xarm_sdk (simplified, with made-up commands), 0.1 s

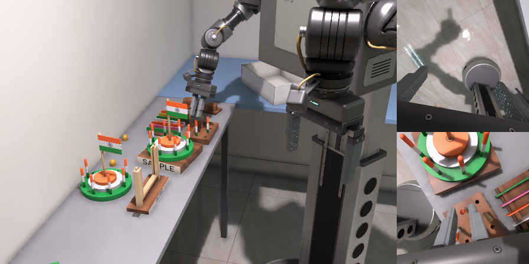R 128 -525 120, 38 13 -92, 33 -94 0, 20. L 496 394 505, 0 0 -100, 0 -100 0, 110. Base. Camera 1019 827 908, -49 -73 -47, -83 56 -2
right.set_servo_cartesian([127.5, -524.7, 120.4, 179.9, -23.8, 19.4])
right.set_gripper_position(154)
left.set_servo_cartesian([495.7, 393.9, 504.7, -180.0, 0.0, 0.0])
left.set_gripper_position(850)
base.move(0.0, 0.0, 0.0)

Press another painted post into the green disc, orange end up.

right.set_servo_cartesian([126.9, -524.1, 117.3, 179.9, -23.8, 19.5])
left.set_servo_cartesian([495.3, 394.0, 505.1, -180.0, 0.0, 0.0])
base.move(0.1, 0.0, 0.0)
